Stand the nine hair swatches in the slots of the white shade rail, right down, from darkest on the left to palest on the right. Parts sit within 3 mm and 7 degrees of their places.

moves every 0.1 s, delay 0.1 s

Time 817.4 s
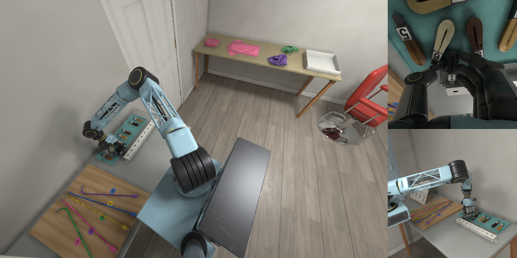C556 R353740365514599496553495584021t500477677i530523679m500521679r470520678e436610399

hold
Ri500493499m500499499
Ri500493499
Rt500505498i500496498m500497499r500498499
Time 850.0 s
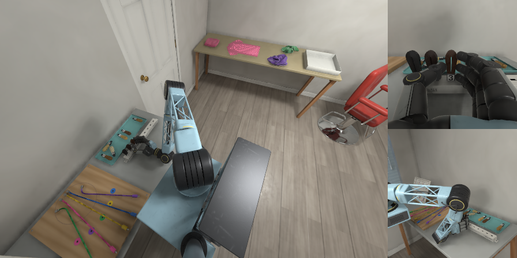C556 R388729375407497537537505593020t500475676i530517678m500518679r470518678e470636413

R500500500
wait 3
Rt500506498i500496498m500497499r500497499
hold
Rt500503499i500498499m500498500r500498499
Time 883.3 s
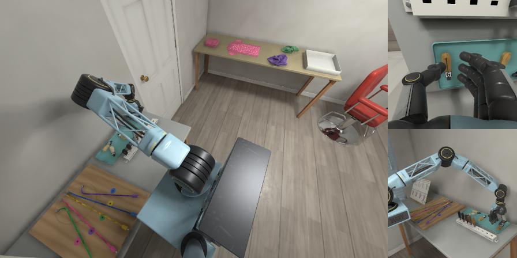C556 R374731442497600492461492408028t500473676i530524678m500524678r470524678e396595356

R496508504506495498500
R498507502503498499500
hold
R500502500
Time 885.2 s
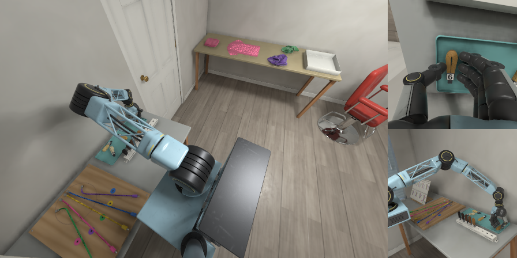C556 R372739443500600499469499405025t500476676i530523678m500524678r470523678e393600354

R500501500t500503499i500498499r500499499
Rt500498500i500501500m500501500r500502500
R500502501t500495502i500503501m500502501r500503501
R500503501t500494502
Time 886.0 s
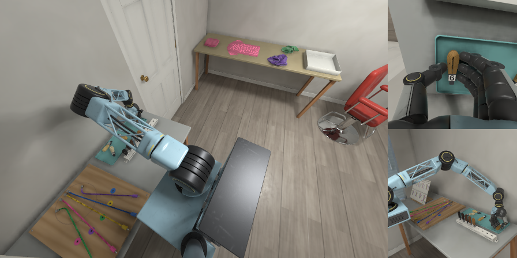C556 R372740443500600500469500405024t500476675i530524678m500523678r470523678e393601354

R500504500500500500500t500502501i500496500m500496500r500497500
Rt500503501i500495500m500495500r500495500
hold
R500504499t500499500i500495500m500501500r500495500
Rt500502499i500499499m500498499r500499499
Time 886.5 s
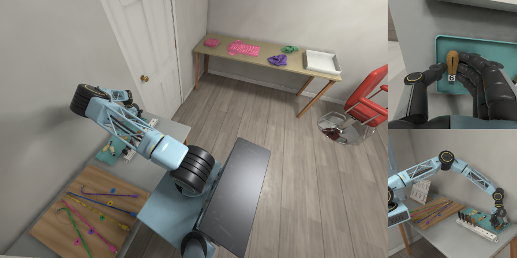C556 R372740443500600500469500405021t500477676i530521679m500521678r470520678e393601354

Rt500505498i500498499m500497499r500499499
Rt500506498r500499499
hold
Ri500497499
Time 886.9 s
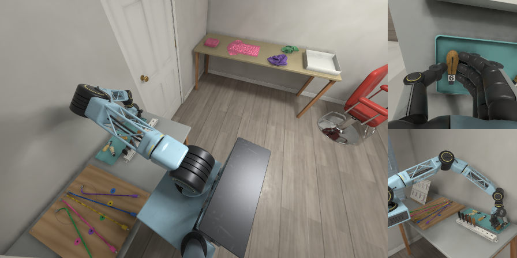C556 R372740443500600500469500405021t500477675i530521678m500521678r470520678e393601354

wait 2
R501499499499501501500
R502494499498503501500e505492505
R503490498495506502500
R505488495491510504500
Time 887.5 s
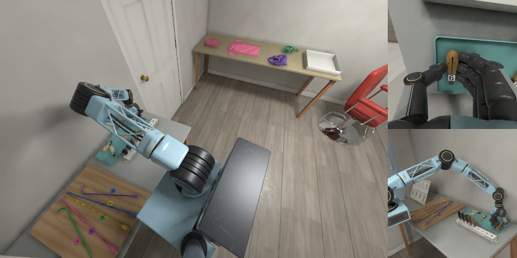C556 R373738442497600495462495407020t500477675i530521678m500521678r470520678e395598356

R508489493487516506500
R511489491483520508500
R512489490481521509500
R512490489481521509500
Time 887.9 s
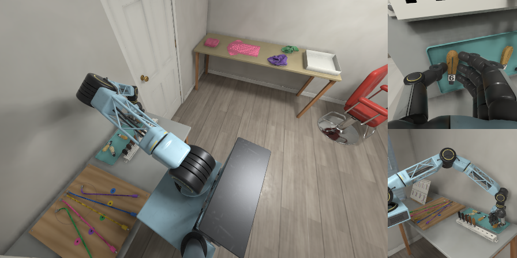C556 R376734438485596477443473423020t500477675i530521678m500521678r470520678e403594365

R512492488480521509500
R513493487480520509500
R513493488480520510500
R513493488480520510500
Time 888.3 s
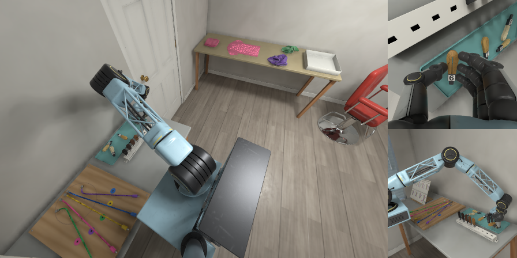C556 R382730431461582458428444458020t500477675i530521678m500521678r470520678e414592377

R513493489480520510500
R512493489480520509500
R511494488479520509500
R511495488479520510500
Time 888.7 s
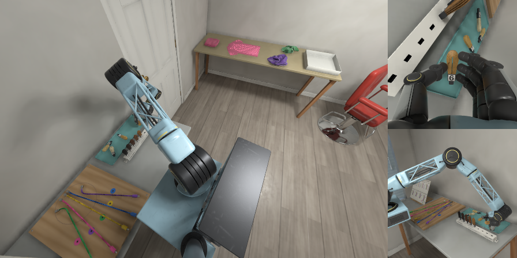C556 R386727426438562452430429499020t500477675i530521678m500521678r470520678e425592387

R512495488479520510500
R512495488479520509500
R511495488479520509500
R510496488480519509500
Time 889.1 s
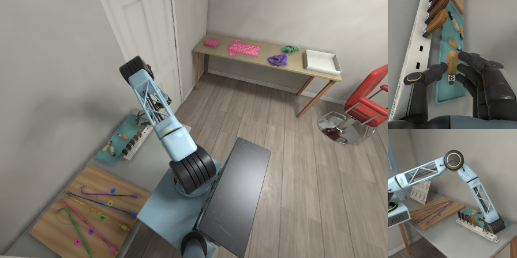C556 R390724421418540459445427540020t500477675i530521678m500521678r470520678e437595396

R511496488480519509500
R510496488479519509500
R510496488479519509500
R509496488479519508500
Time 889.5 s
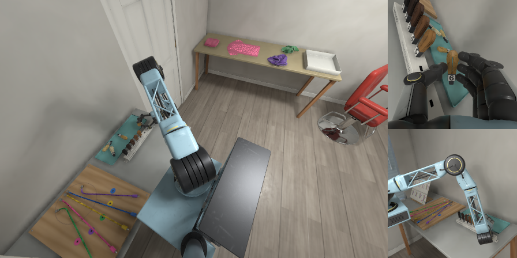C556 R394722417405519475469439573020t500477675i530521678m500521678r470520678e448598403

R509497488479519508500
R508497487480519508500
R508497488480519508500
R508497488479519507500
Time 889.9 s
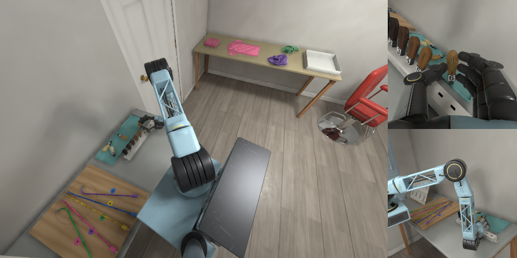C556 R397721412400504500499463593020t500477675i530521678m500521678r470520678e458602408

R507498488479519507500
R506498488480518507500
R505499489482517507500
R504500490484515506500
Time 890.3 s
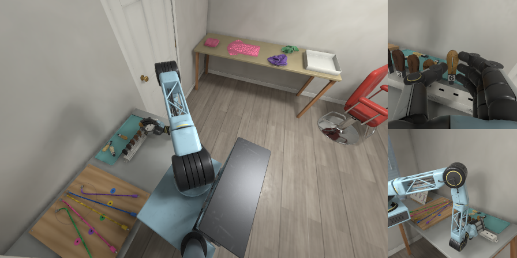C556 R400720408404498527527492596020t500477675i530521678m500521678r470520678e467607412

R503503492487512504500
R502503494491509503500
R501504495495505502500
R500505496498502501500
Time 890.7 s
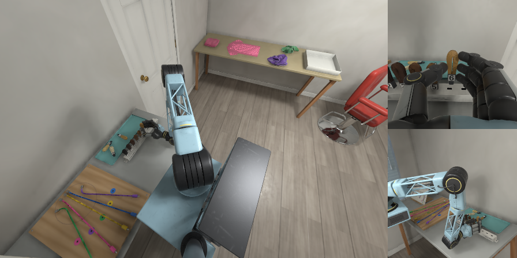C556 R401721406407499537537504593020t500477675i530521678m500521678r470520678e471611413

R499504498
hold
hold
Ri500498500m500496499
hold
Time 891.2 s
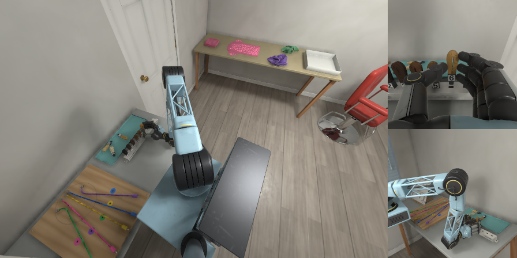C556 R401722406407499538538505592020t500477675i530521678m500521678r470520678e471613413

hold
hold
R500501500
R500503499499500500500
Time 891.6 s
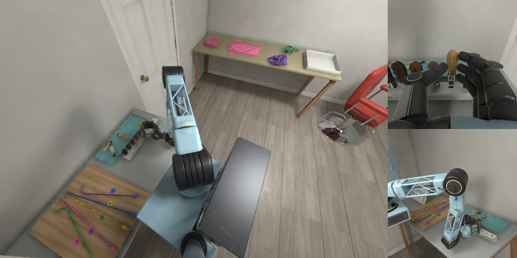C556 R401722406407499538538505593020t500477675i530521678m500521678r470520678e471613413

R500505499
R500505500
R500505500
R500504499
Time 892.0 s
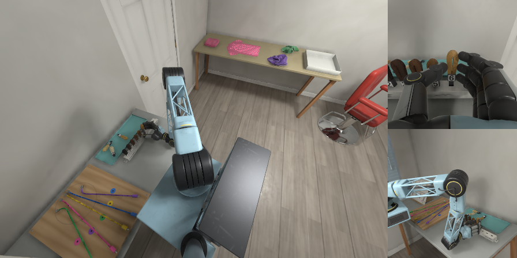C556 R401724405407499538538506592020t500477675i530521678m500521678r470520678e471615414

R500503499
R500503500
R500503500
R500503499501500500500
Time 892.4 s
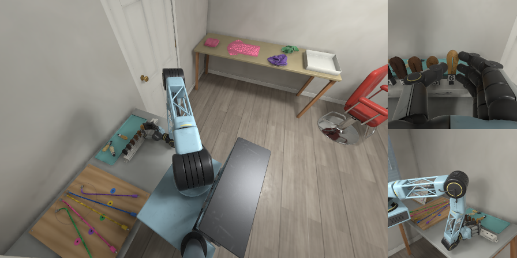C556 R401726405407499538538506592020t500477675i530521678m500521678r470520678e471616414

R500504499
R500505500
R500505500501500499500
R500505499
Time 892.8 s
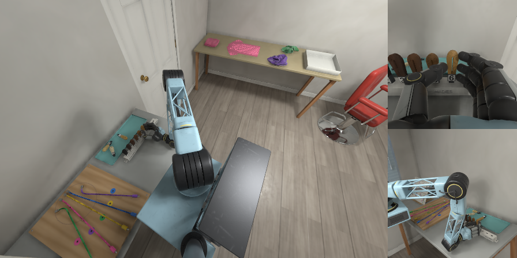C556 R400728405407499538538504593020t500477675i530521678m500521678r470520678e471619414

R499505499
R500504499
hold
hold
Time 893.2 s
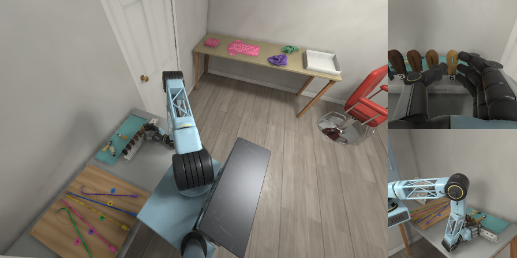C556 R400729405407499538538504593020t500477675i530521678m500521678r470520678e470620414

hold
R500500500t500502500i500499500m500498500r500499500
R500499500t500501500i500500501m500500501r500499500
R501499500t500499500i500501500m500501500r500501500
R503499500
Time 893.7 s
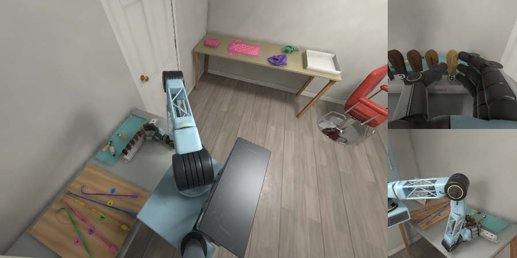C556 R401729405407499538538504593022t500476676i530521679m500521679r470521678e471620414

R506498500500499500500t500499499i500501499m500501499r500502499
R508496499501498499500t500498500i500502500m500502500r500502500
R508492499505495497500i500503500m500503500r500503500
R508488499509492495500i500503500
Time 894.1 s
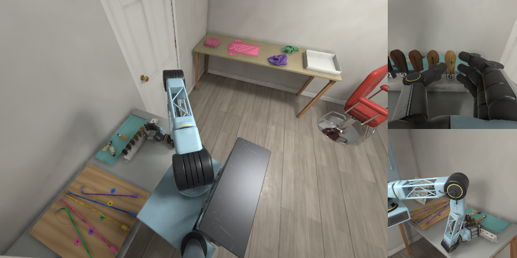C556 R404727404406500533533498594026t500475675i530524678m500524678r470523678e471617414

R506481501513487493500t500498500r500502500
R504477503516483491500t500499500
R500476504518480489500i500500499
R496478504518480489500i500499500
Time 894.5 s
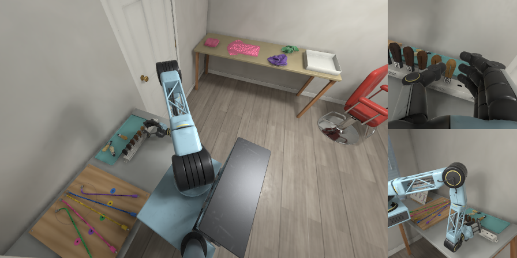C556 R405718405401509509507472596028t500474675i530525678m500525678r470525678e464600409

R492479504518480489500
R490481504517479489500
R488484503517479489500
R486486503517479490500
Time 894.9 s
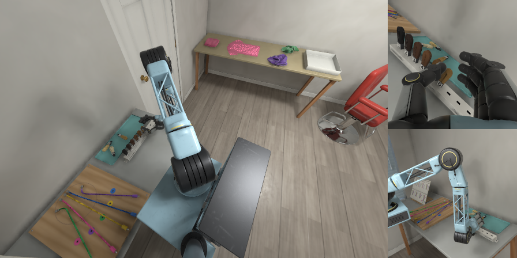C556 R401711406404525484473450582028t500474675i530524678m500525678r470525678e454582400

R484488502517479490500
R483490501517479490500
R481492500517478490500
R480494500517478490500
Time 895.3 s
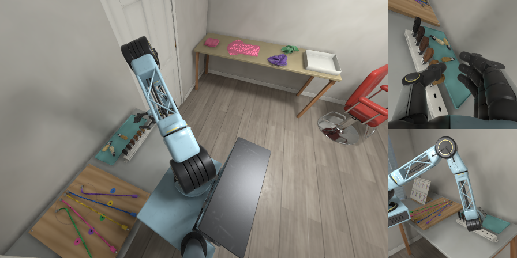C556 R395707406416541466447439559028t500474675i530524678m500525678r470525678e442571389

R479497500517478491500
R479498499516479491500
R478500498516479491500
R477501497517478491500
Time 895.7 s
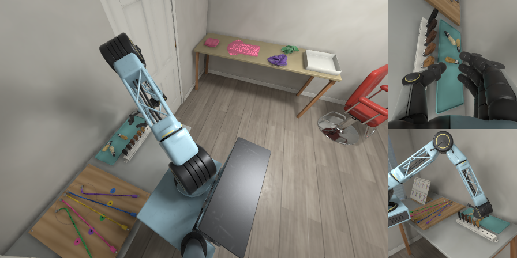C556 R386707405435561454425437522028t500474675i530524678m500525678r470525678e430566377

R476504496517478492500
R475506496517478492500
R476508496517478492500
R475509495518478493500
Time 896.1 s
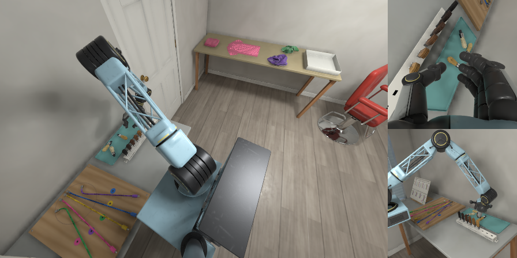C556 R377709404458579454418446481028t500474675i530524678m500525678r470525678e418565365

R475511494518479493500
R474513493518479493500
R474516493518478493500
R474519492518478493500
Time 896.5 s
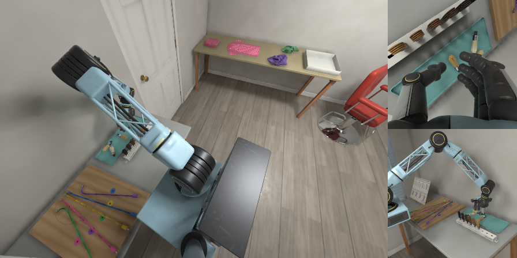C556 R365716402482593469429466439028t500474675i530524678m500525678r470525678e405567350

R474521492518479493500
R474524492518479494500
R477525492517481495500
R481526493515484496500
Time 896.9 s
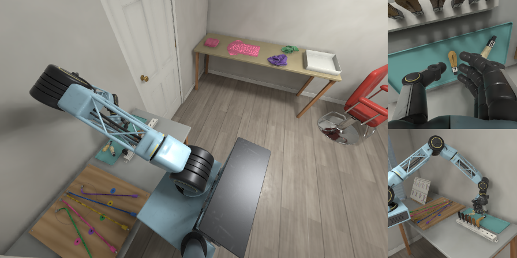C556 R355726399496599489449489415028t500474675i530524678m500525678r470525678e393575334

R487523495512488497500
R492521496509492498500
R495515497505496499500
R498511498
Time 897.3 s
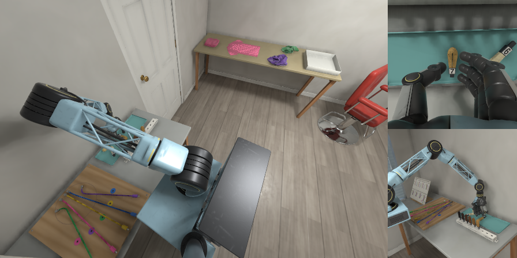C556 R351734398499600500458499409028t500474675i530524678m500525678r470525678e388581326

R500505500
hold
hold
hold
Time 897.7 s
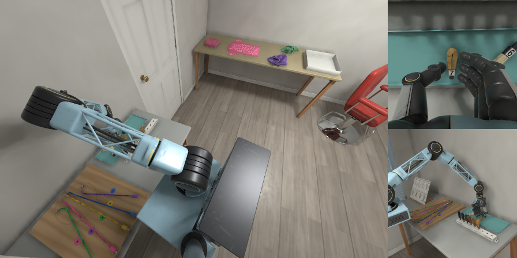C556 R351734398499600500458499409028t500474675i530524678m500525678r470525678e387582326

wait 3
R500504500500499499500
R500508500
R500511500500499500500
R500510500
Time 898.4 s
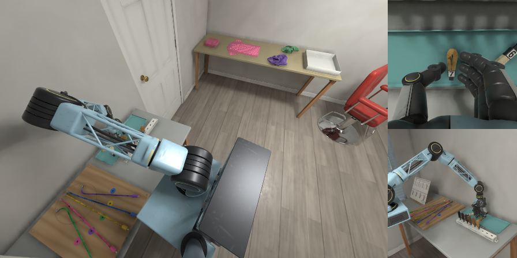C556 R351737398500600500459500409028t500474675i530524678m500525678r470525678e386585327

R500509500
R500508500
R500506500
R500504500e501501504
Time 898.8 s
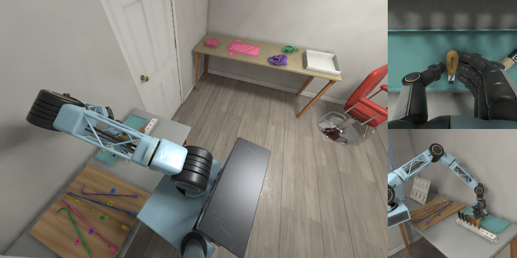C556 R351740398500600500459500409028t500474675i530524678m500525678r470525678e386587328

Rt500502501i500496500m500496500r500497500
Rt500504501i500495500m500495500r500496500
Rr500496500
Rt500505500i500494500m500494500r500495500
